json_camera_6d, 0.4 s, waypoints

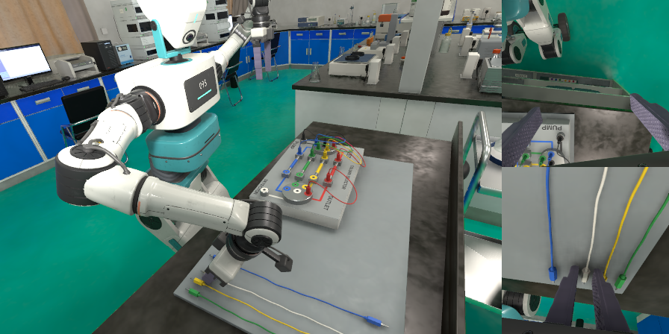R -91 247 628, -43 59 68, -47 50 -73, 21. L 54 -390 1103, 9 85 52, 31 -52 80, 128. Base. Camera 558, -8 -85 -52
{"right": {"position": [-0.091, 0.247, 0.628], "rotation": [0.769, 0.636, -0.061, -0.469, 0.498, -0.729], "gripper": 0.021}, "left": {"position": [0.054, -0.390, 1.103], "rotation": [-0.948, -0.093, 0.305, 0.307, -0.522, 0.796], "gripper": 0.128}, "base": [0.000, 0.000, 0.000]}

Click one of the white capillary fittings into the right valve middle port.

{"right": {"position": [-0.091, 0.249, 0.629], "rotation": [0.770, 0.635, -0.061, -0.469, 0.499, -0.729], "gripper": 0.000}, "left": {"position": [0.054, -0.390, 1.103], "rotation": [-0.948, -0.093, 0.305, 0.307, -0.522, 0.796], "gripper": 0.128}, "base": [0.000, 0.000, 0.000]}
